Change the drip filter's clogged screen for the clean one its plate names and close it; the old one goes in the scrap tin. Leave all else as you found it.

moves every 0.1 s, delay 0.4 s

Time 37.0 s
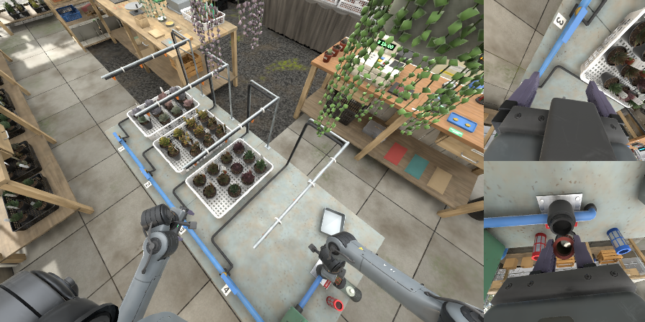C561 R601725238534590473562500578035e611609219 L444689283511599505535491593094e424641194

R494491505e499493510
R498497501
hold
hold
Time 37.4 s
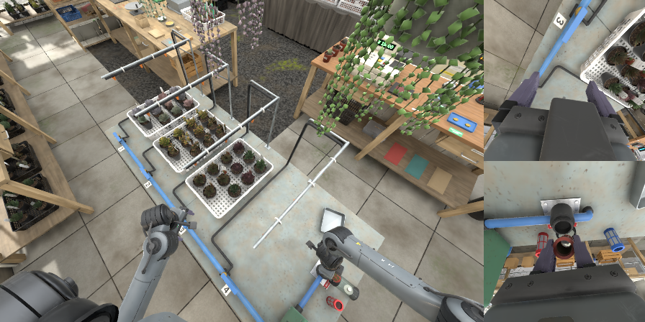C561 R597720241534590473562500578035e611607223 L444689283511599505535491593094e424641194

hold
R502490510506507499500e506488502
R504481520513515498500e511479501
R508477528517520497500
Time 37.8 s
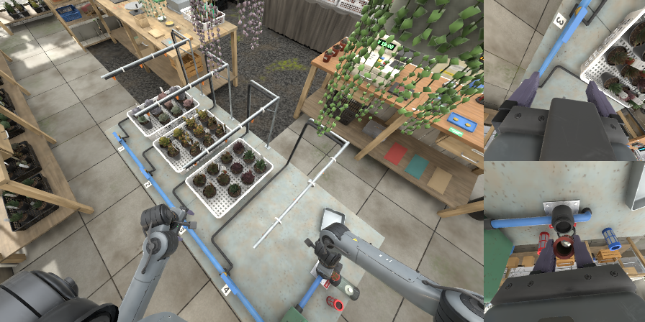C561 R596718242535590472562500578035e611606224 L444689283511599505535491593094e424641194

R511480531519524498500
R516486534520526499500
R520492536521527500500
R522497536521527501500e509500481
